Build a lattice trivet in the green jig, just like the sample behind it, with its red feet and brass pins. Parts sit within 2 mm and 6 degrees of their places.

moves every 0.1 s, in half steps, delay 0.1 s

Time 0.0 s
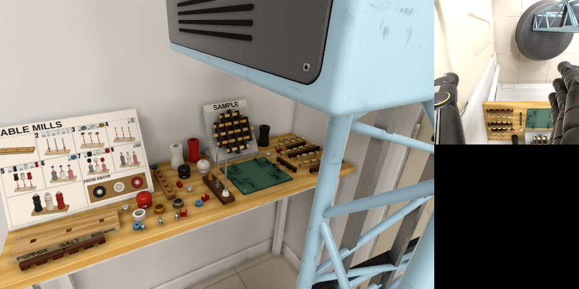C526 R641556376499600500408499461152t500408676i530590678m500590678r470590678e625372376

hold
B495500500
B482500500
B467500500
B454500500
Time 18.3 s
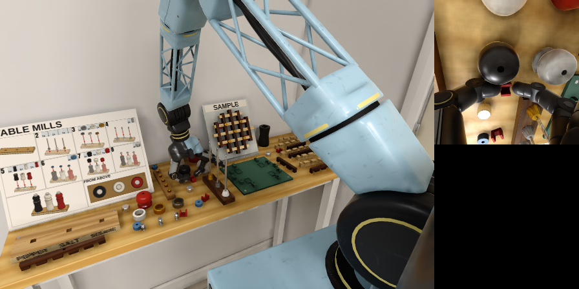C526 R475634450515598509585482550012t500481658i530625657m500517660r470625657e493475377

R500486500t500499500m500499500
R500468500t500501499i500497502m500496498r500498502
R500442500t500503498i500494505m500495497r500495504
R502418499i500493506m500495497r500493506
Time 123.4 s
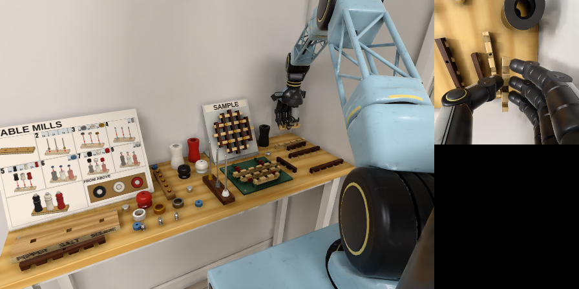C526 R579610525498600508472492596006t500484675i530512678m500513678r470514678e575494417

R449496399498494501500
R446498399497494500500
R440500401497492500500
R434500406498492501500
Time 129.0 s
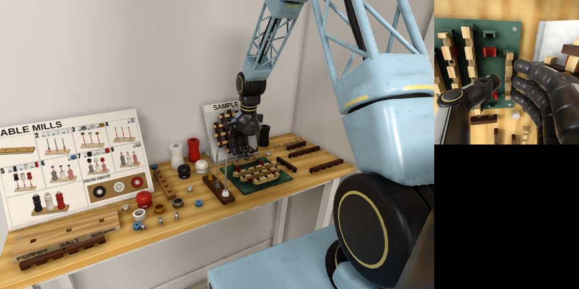C526 R526616468497600509458490590019t500478676i530520678m500520678r470520678e549460388

R535484427
R531498435
R523506453
R515510471
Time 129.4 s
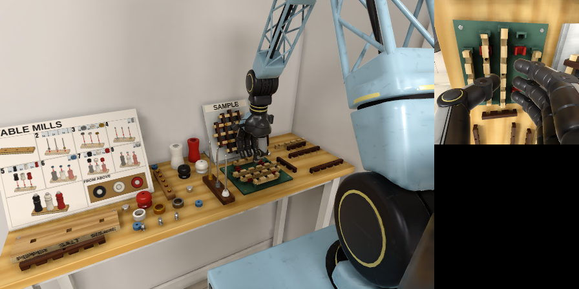C526 R532615455497600509458490590019t500478676i530520678m500520678r470520678e553454380

R507506486
hold
hold
Ri500501500m500501500r500501500
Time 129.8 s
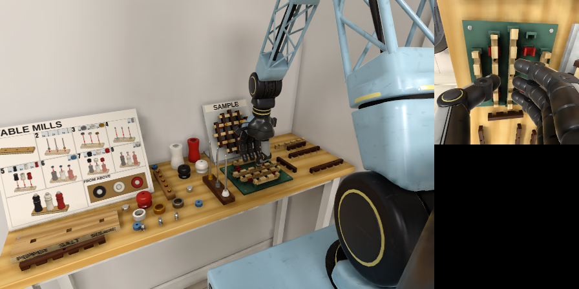C526 R533615453497600509458491590019t500478676i530520678m500520678r470520678e553454379

Rt500490504i500515504m500510504r500515504
Rt500469508i500548505m500533507r500548505
Rt500444504i500579494m500553504r500579494
Rt500439497i500585478m500555497r500585478
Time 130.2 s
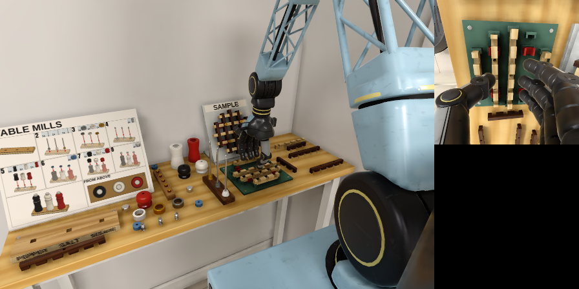C526 R533615453497600509458491590071t500454683i530562684m500548685r470562684e553454380

Rt500454493i500561474m500543493r500561474
Rt500475493r500531481
Rt500488496i500513490r500513490
Rm500503499
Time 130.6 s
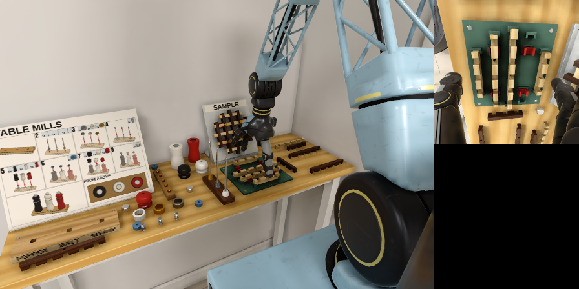C526 R533615453497600509458491590152t500410677i530622659m500590678r470622659e553454380

R503500500t500499499m500499500
R512500505500506500500t500505500m500495500
R525500513500514500500t500509500m500492500
R531500518500532500500t500510499m500490499
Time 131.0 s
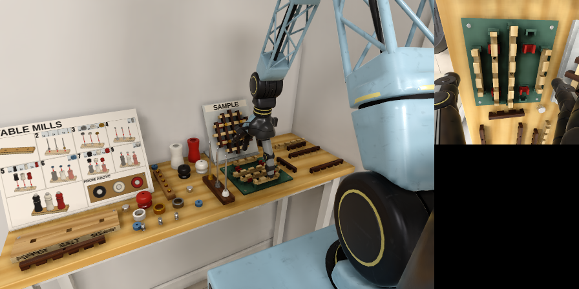C526 R536615454497600509462491592149t500413677i530625657m500585679r470625657e553454380

R531500518500550500500t500510499m500490499
R530500516500562500500t500508499m500489499
R531500518500566500500t500507500m500490500
R531500518500568500500t500506500m500489500
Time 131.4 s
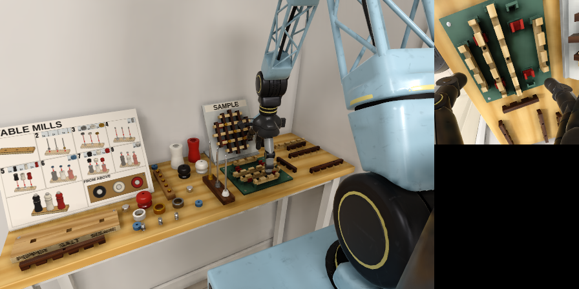C526 R542615458500600509497491600128t500422676i530625657m500573678r470625657e550455381

R530500516500568500500t500506499m500489500
R530500516500570500500t500507499m500488500
R530498519500570500500t500508499m500488500
R530500519500568500500t500508500m500488500
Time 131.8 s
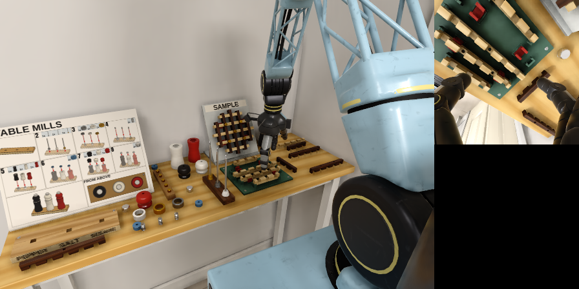C526 R549615462504600507553492584105t500431676i530625657m500558678r470625657e542457383

R528500520500568500500t500509500m500488500
R527500522499568498500t500509500m500488495
R527500522499568498500t500509500m500488490
R525502523502568499500t500510500m500489486
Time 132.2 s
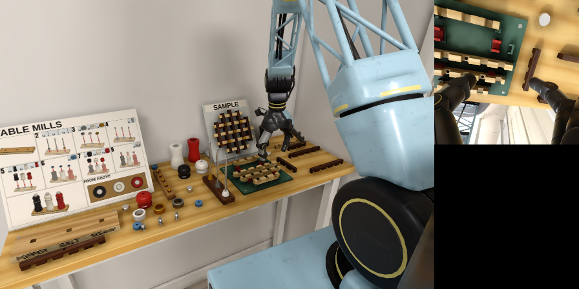C526 R555615466507600503588492547080t500440676i530625657m500543673r470625657e536462387

R525500526502568499500t500510500m500490487
R525500526500568500500t500510499m500490491
R524500527500568500500t500510495m500490496
R522500528500570500500t500511490m500491499
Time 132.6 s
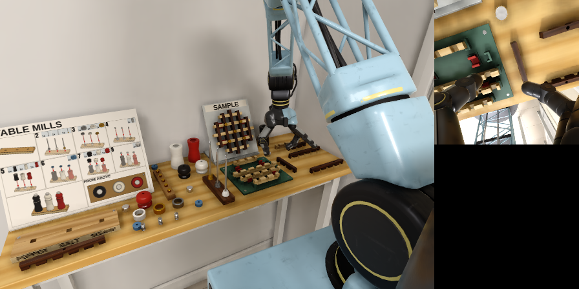C526 R560615472508600499600492498056t500451675i530625657m500530660r470625657e530467391

R521500530500570500500t500511485m500490500
R521500530500568500500t500511486m500489500
R521502530500568500500t500510491m500495500
R519502531502568499500t500508496m500495500
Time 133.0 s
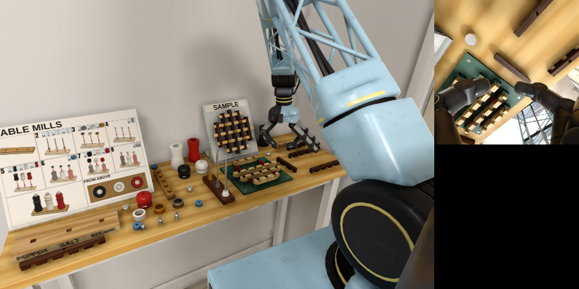C526 R564615477507600495589491454033t500464660i530625657m500520660r470625657e526473396

R518500532502568499500t500506500
R519500537500568500500t500505501
R524500546500564500500t500506501
R531502572500542500500t500506500
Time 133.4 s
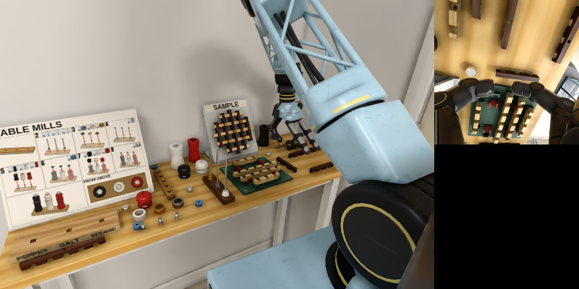C526 R568615484505600492555491417023t500471658i530625657m500517660r470625657e523481402

R535500592501516502500t500506500
R540502603t500506500
R537502603t500505500
R535510597t500501499m500498499
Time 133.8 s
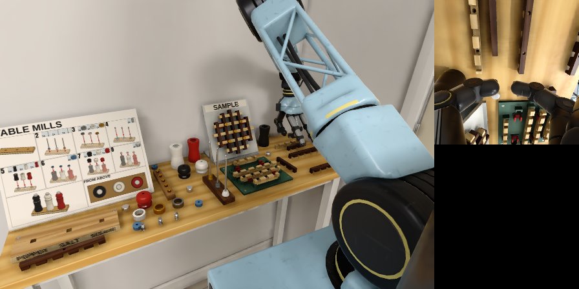C526 R576615507504600491543490410015t500478659i530625657m500517660r470625657e531498417

R530518586t500502498i500498501m500495498r500498502
R520526557503500500500t500502499i500500499m500500499r500500499
R510528526i500501499m500501500
R501518507r500501499
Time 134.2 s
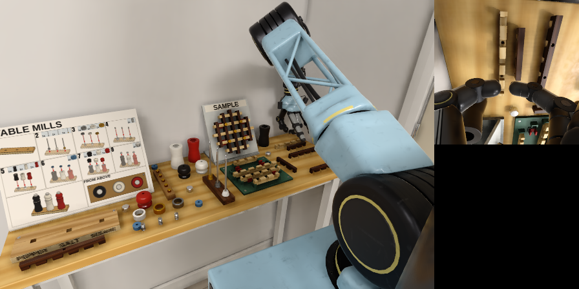C526 R580620519504600491543490410011t500480658i530623658m500514659r470623658e538510424

Rr500505496
Rr500505496
R499498498500500500500r500502498
hold
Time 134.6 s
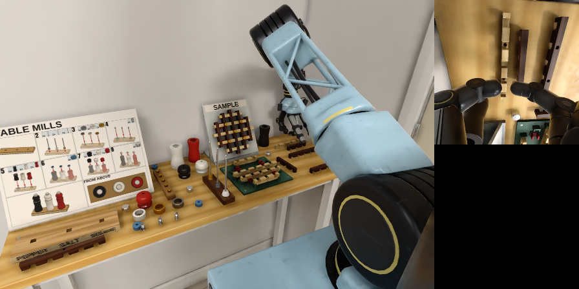C526 R580621519504600492543491410012t500481658i530625657m500516659r470625657e538511425

Rr500500499
R502502499
R502510499r500504496
R501522502
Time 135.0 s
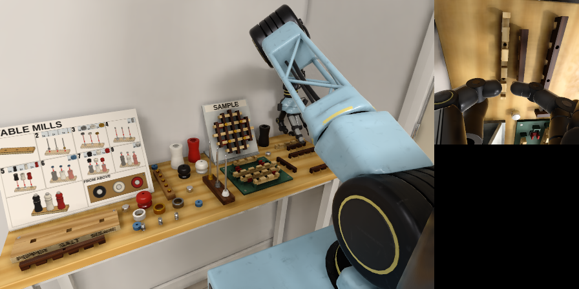C526 R580622519504600492543491410012t500481658i530625657m500516659r470620661e538511425

R501538502r500505496
R501548502r500505496
R500542500
R499530498r500501499
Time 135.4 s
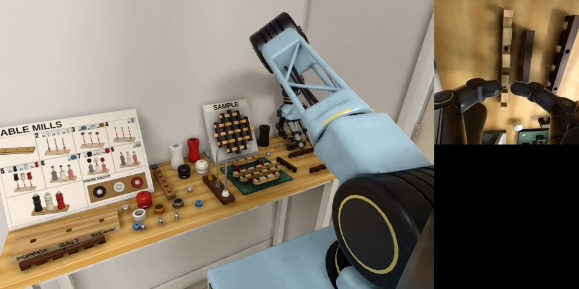C526 R581630520504600492543491410012t500481658i530625657m500516659r470625657e538515426

R499514498
hold
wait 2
Rt500504500m500497500
R498498501t500505500m500496500
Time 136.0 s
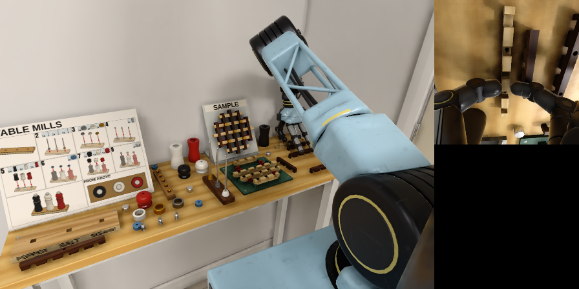C526 R581633519504600492543491410011t500481658i530625657m500516660r470624658e538517427

Rt500505500
Rt500504500m500496500
Rt500499500m500500501
R502498499t500502498i500497502m500495497r500499500
R502488499t500505496i500493506m500489494r500496503
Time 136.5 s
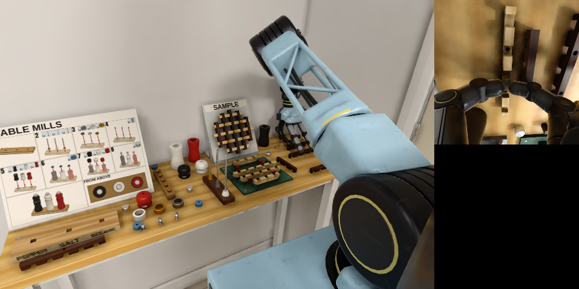C526 R580632520504600492543491410005t500485658i530625657m500513660r470624658e538517427

R499472496t500505497i500493506m500491495r500494505
R491452481t500506497i500492506m500490495r500496503
R483442462t500507496i500492506m500489494r500498502
R472448437t500508496i500492506r500499501
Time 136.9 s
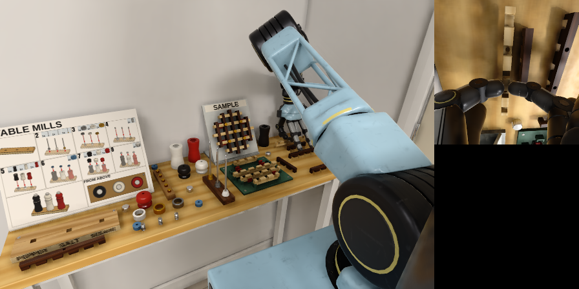C526 R579625517504600492543491410005t500484658i530616664m500512660r470613667e536508423

R463462418i500492505m500488493r500499500
R458478406t500509495i500492505m500487493r500498501
R455490403i500492505m500486492r500497502
R452498406t500510494i500492505m500485492
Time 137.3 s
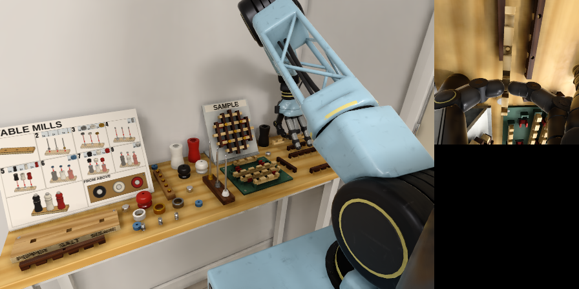C526 R573619502503600493543492410005t500484658i530608670m500512660r470609669e528495414

R445500410i500492504r500502499
R438500416
R432500422
R422500432i500496501m500485491r500500499
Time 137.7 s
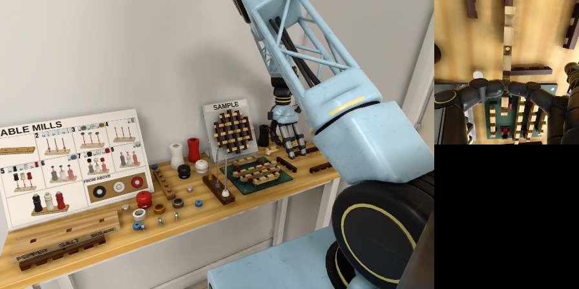C526 R560618481504600493543492410004t500484658i530598675m500512660r470608670e517481399

R412500442
R405500453499500498500r500498501
R403502462i500499501r500493504
R411510469
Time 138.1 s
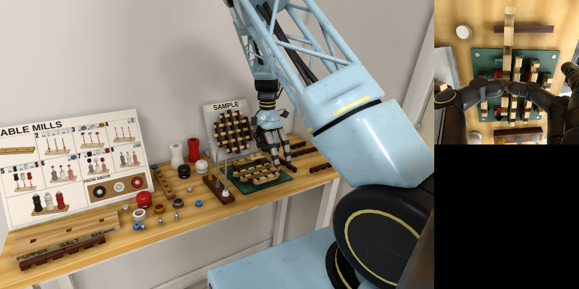C526 R544618470504600493543492410004t500484658i530594676m500512660r470607670e509477391

R422518475
R451526484r500496502
R478526493
R495518497
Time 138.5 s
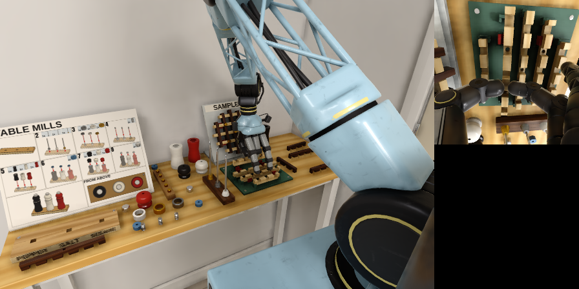C526 R528622465505600493543491410004t500484658i530594676m500512660r470600674e501477386

R499506498r500498501
hold
hold
Ri500507496r500507496
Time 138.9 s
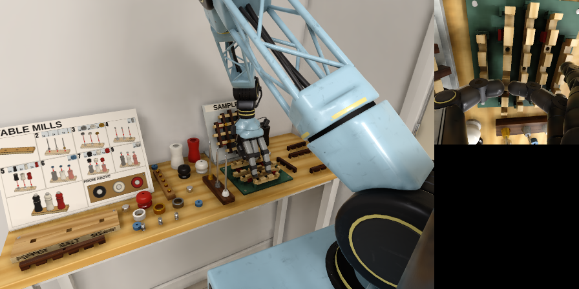C526 R527624464504600492543491410004t500484658i530594676m500512660r470598675e500478387

Ri500510495r500509495
Rr500509495
Ri500509495r500509494
Ri500509494r500509494
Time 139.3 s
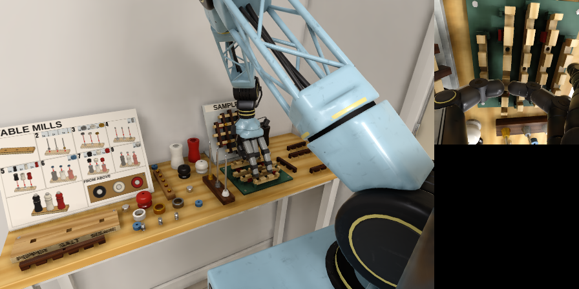C526 R527624464504600492543491410004t500484658i530604671m500512660r470607670e500478387

Ri500509494r500509494
Ri500509494r500509494
Ri500509494r500509493
hold
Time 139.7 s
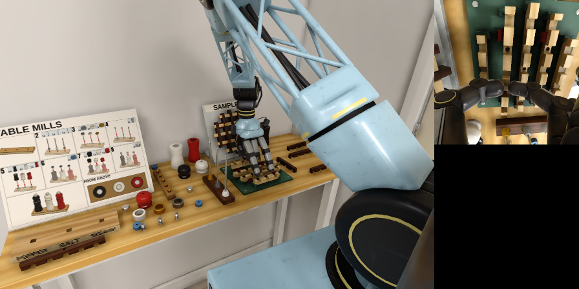C526 R527624464504600492543491410004t500484658i530614665m500512660r470618663e500478387

hold
R500500500501498502500
R498502501504498502500
R498504501504500502500
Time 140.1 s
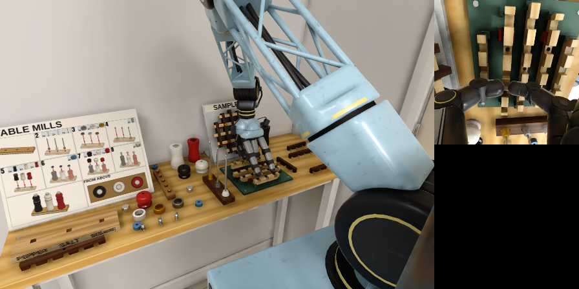C526 R527624464504600493544492411004t500484658i530618662m500512660r470620661e501478387

R498506501504500502500
R500508500
R502510499
R499510498
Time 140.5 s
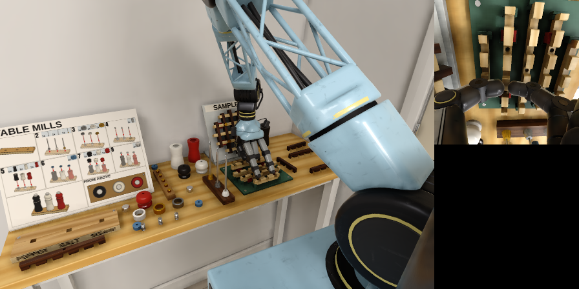C526 R527626464503600495544495410004t500484658i530618662m500512660r470620661e501478387

R500510500
R500508500
R502508499
R500508500
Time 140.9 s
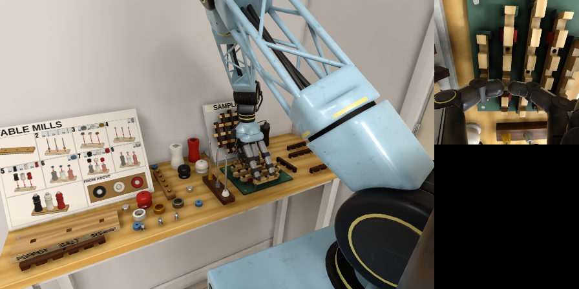C526 R527628464503600495544494410004t500484658i530618662m500512660r470620661e501479388

hold
R500500500
hold
hold
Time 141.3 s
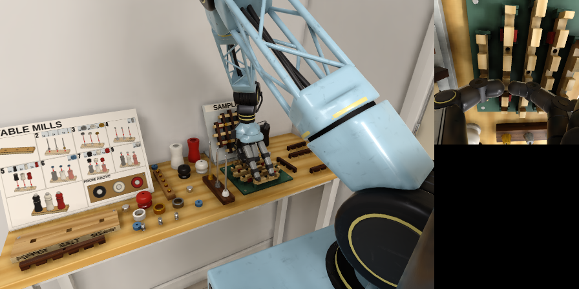C526 R527628464503600495544495410004t500484658i530618662m500512660r470620661e501479388

hold
hold
hold
R501500502498500501500
R505500503495500504500
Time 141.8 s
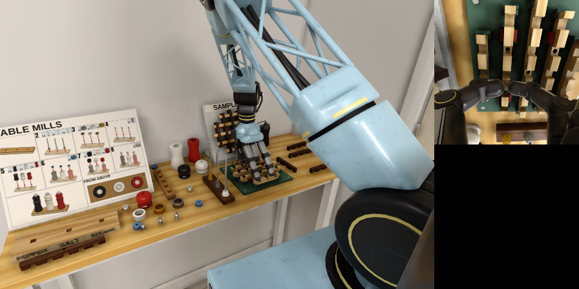C526 R527628464503600495544495410004t500484658i530618662m500512660r470620661e501479388

R504500505497500505500
R500500503
R496502501
R494502500
